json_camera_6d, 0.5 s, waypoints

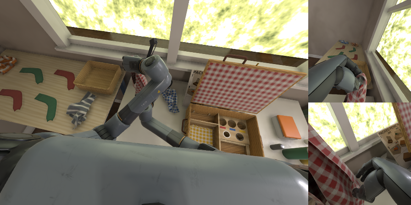R -44 -85 775, -42 -40 82, 86 -45 23, 28, tips 16 25 124, 26 70 125, 6 69 125, -13 40 67. L -103 -216 578, -2 -41 91, 100 -2 1, 0, tips 17 -48 120, 24 -58 125, 6 -48 121, -14 -43 56. Base. Head 6 63. Camera 1602, 0 -46 -89
{"right": {"position": [-0.044, -0.085, 0.775], "rotation": [-0.277, -0.800, -0.532, 0.863, -0.451, 0.229], "gripper": 0.028, "thumb": [0.016, 0.025, 0.124], "index": [0.026, 0.070, 0.125], "middle": [0.006, 0.069, 0.125], "ring": [-0.013, 0.040, 0.067]}, "left": {"position": [-0.103, -0.216, 0.578], "rotation": [-0.016, -0.911, -0.413, 1.000, -0.021, 0.007], "gripper": 0.000, "thumb": [0.017, -0.048, 0.120], "index": [0.024, -0.058, 0.125], "middle": [0.006, -0.048, 0.121], "ring": [-0.014, -0.043, 0.056]}, "base": [0.000, 0.000, 0.000], "head": [0.101, 1.098]}

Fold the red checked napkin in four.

{"right": {"position": [-0.043, -0.093, 0.779], "rotation": [-0.277, -0.800, -0.532, 0.862, -0.451, 0.230], "gripper": 0.029, "thumb": [0.016, 0.024, 0.124], "index": [0.025, 0.070, 0.125], "middle": [0.006, 0.069, 0.125], "ring": [-0.013, 0.040, 0.066]}, "left": {"position": [-0.103, -0.216, 0.578], "rotation": [-0.016, -0.911, -0.413, 1.000, -0.021, 0.008], "gripper": 0.000, "thumb": [0.021, -0.071, 0.108], "index": [0.022, -0.038, 0.117], "middle": [0.006, -0.038, 0.116], "ring": [-0.013, -0.043, 0.057]}, "base": [0.000, 0.000, 0.000], "head": [0.100, 1.098]}
